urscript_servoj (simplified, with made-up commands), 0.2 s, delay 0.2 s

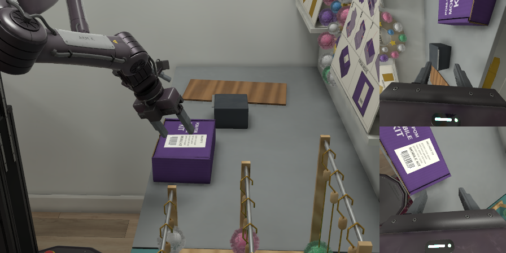R joints 52 51 -88 108 -35 -36 49, 463 -111 173, 41 25 -88, 88 -34 32, 70. L joints -16 57 -61 109 53 -20 -48, 371 253 145, 87 0 -50, -50 0 -87, 50. Torso joints 907. Base. Camera 634 -1277 767, -10 89 -44, 99 11 -2
right: servoj([0.9033, 0.8849, -1.5278, 1.8876, -0.6150, -0.6344, 0.8569])
right: rq_move(92)
left: servoj([-0.2727, 0.9886, -1.0602, 1.9093, 0.9183, -0.3498, -0.8358])
left: rq_move(140)
set_torso([0.907])
set_base([0.000, 0.000, 0.0000])

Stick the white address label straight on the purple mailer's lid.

halt
